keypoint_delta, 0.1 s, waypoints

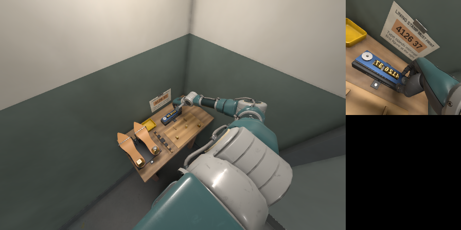R 32 718 548, 0 100 0, -67 0 74, 16, tips 18 26 124, 15 69 125, 6 43 74, -10 40 66, -21 39 59. Base. Head -42 55. Camera 1581, 0 82 57, 100 0 0

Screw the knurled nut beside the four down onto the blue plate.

R510500499496501502502501496t501501500i500500500m500500500r500500500l501500499
